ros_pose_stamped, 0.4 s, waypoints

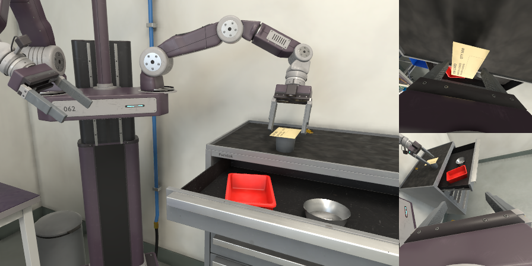R 372 -79 274, 29 73 -61, 88 -46 -12, 110. L 383 545 181, 35 -36 -87, 71 71 -1, 92. Camera 1178 -6 403, -92 30 -25, 31 95 0
right_pose: {position: {x: 0.3717, y: -0.0794, z: 0.2742}, orientation: {x: -0.781, y: -0.443, z: -0.345, w: 0.275}}
right_gripper: {position: 0.1100}
left_pose: {position: {x: 0.3831, y: 0.5450, z: 0.1810}, orientation: {x: 0.370, y: 0.892, z: -0.101, w: 0.237}}
left_gripper: {position: 0.0920}

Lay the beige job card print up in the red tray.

right_pose: {position: {x: 0.3713, y: -0.0795, z: 0.2743}, orientation: {x: -0.780, y: -0.443, z: -0.345, w: 0.275}}
left_pose: {position: {x: 0.3837, y: 0.5445, z: 0.1794}, orientation: {x: 0.370, y: 0.892, z: -0.101, w: 0.238}}
left_gripper: {position: 0.0890}
